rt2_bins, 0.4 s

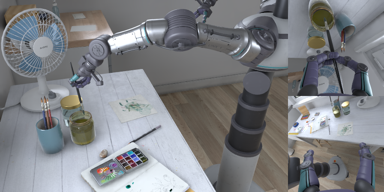R 303 -100 302, 17 79 -59, 87 -40 -28, 83, tips 0 -50 96, 8 49 97, -8 49 97. L 484 447 222, 56 20 -81, 12 94 32, 0, tips 0 5 83, 8 -1 84, -8 -9 85. Camera -75 982 651, 42 -73 -53, -87 -50 -1

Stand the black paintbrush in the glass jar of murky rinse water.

0 128 128 128 128 128 128 0 128 128 128 128 128 128 128 128 128 133 128 127 120 124 136 255 128 128 128 128 128 128 128 128 128
